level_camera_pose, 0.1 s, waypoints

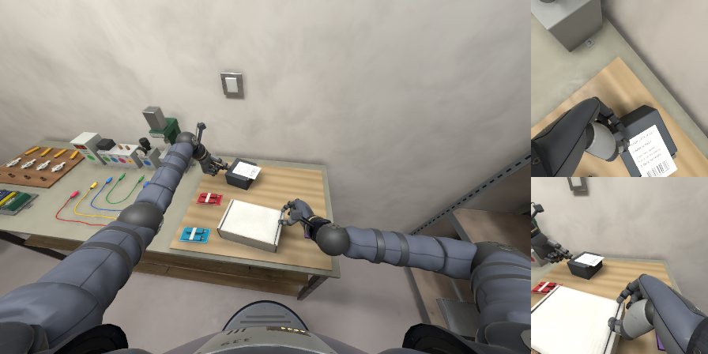R 61 556 309, -59 78 19, 27 -4 96, 16, tips 15 25 125, 15 69 125, 6 43 75, -10 40 66, -22 39 60. L -180 583 568, 81 59 3, 57 -75 -33, 5, tips 15 -29 124, 16 -56 123, 6 -43 75, -10 -40 66, -21 -40 59. Base. Head 0 49. Camera 685, 0 75 66, 100 0 0
R515639327441578519527496596016t500500500i500500500m500500500r500500500l500500500 L455646392581559503557425467005t500500500i500500500m500500500r500500500l500500500 B500500500 E500500

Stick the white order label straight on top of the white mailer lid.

R515639327441579519526496596016i499500500m500500499 L456648394581559503557423473010i498489502 E501500
